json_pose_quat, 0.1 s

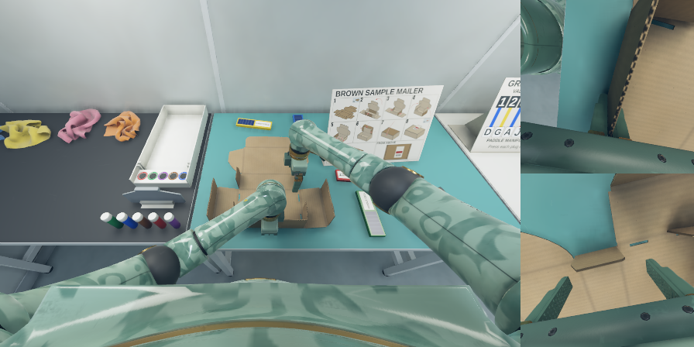R 512 -124 53, -8 1 -100, -100 0 8, 110. L 332 -25 17, 0 0 -100, 100 0 0, 3. Base. Head 0 55. Camera 96 3 667, 57 0 -82, 0 -100 0
{"right": {"position": [0.512, -0.124, 0.053], "rotation": [0.024, 0.706, -0.707, -0.031], "gripper": 0.110}, "left": {"position": [0.332, -0.025, 0.017], "rotation": [0.001, 0.705, 0.709, 0.000], "gripper": 0.003}, "base": [0.000, 0.000, 0.000], "head": [0.001, 0.960]}

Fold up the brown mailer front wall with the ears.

{"right": {"position": [0.506, -0.150, 0.051], "rotation": [0.026, 0.706, -0.708, -0.028]}, "left": {"position": [0.333, -0.025, 0.009], "rotation": [0.001, 0.700, 0.714, 0.000], "gripper": 0.000}, "head": [0.003, 0.959]}
